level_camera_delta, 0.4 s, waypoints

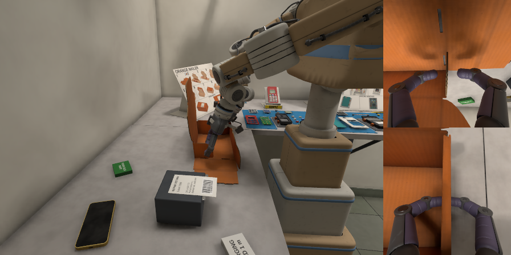R 91 406 919, -59 81 8, 10 -2 99, 4, tips 0 -13 129, 0 7 130. L 47 374 689, -34 94 6, -9 3 -100, 33, tips 0 26 130, 0 -24 130. Base. Camera 412, 0 38 93, 100 1 0

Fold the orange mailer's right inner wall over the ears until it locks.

R501501500500500502496t500513491i500478484 L500500500500500500493t500496500i500504500 B500500500
